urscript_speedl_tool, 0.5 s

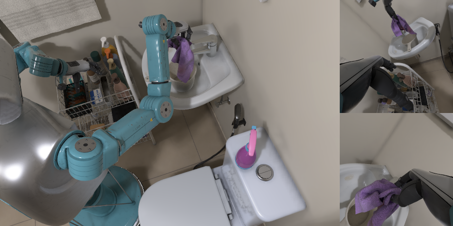R -38 823 770, 6 100 4, 72 -7 69, 9, tips 14 37 124, 23 59 127, 4 62 124. L -425 867 637, 0 100 0, -68 0 -73, 96, tips 15 12 123, 21 -106 124, 4 -106 125. Camera 1396, -9 88 47, 99 10 0

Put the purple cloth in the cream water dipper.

speedl(in_tool([0.062, -0.009, 0.003, 0.10, 0.01, -0.09]), a=5) # right
rq_move(255) # right
set_thumb([0.000, 0.000, 0.000]) # right
set_index([0.000, 0.000, 0.000]) # right
set_middle([0.000, 0.000, 0.000]) # right
speedl(in_tool([0.000, 0.000, 0.000, 0.00, 0.00, 0.00]), a=5) # left
rq_move(0) # left
set_thumb([0.000, 0.000, 0.000]) # left
set_index([0.000, 0.000, 0.000]) # left
set_middle([0.000, 0.000, 0.000]) # left
